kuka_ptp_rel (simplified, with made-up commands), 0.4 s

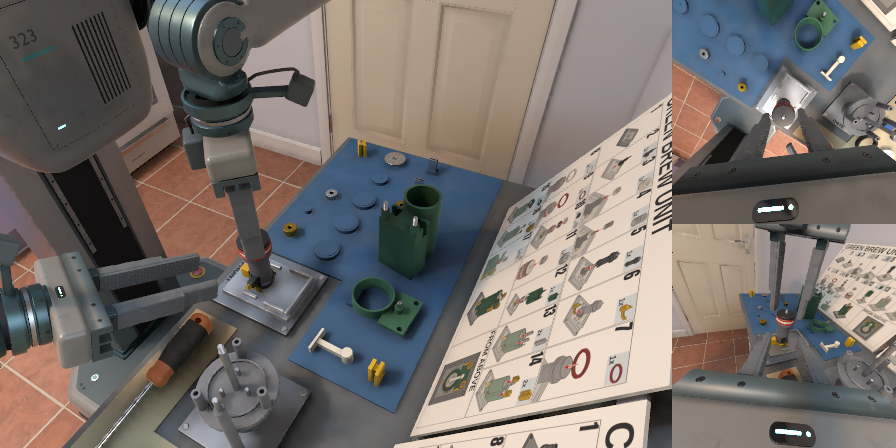R joints 80 79 -104 141 -109 7 -2, 453 -154 86, 39 85 -35, 91 -42 0, 46. L joints 103 7 -92 104 -78 86 -39, 486 -80 113, 0 0 -100, 70 -72 0, 52. Torso joints 621. Camera 808 -386 538, -38 61 -70, 87 49 -4

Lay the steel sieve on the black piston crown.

R: PTP_REL {A1 0.14, A2 -0.03, A3 0.07, A4 0.03, A5 0.10, A6 0.14, A7 0.09}
L: PTP_REL {A1 0.01, A2 9.33, A3 -0.65, A4 6.26, A5 -0.32, A6 0.17, A7 -3.10}
SET_torso({t1 -0.9})
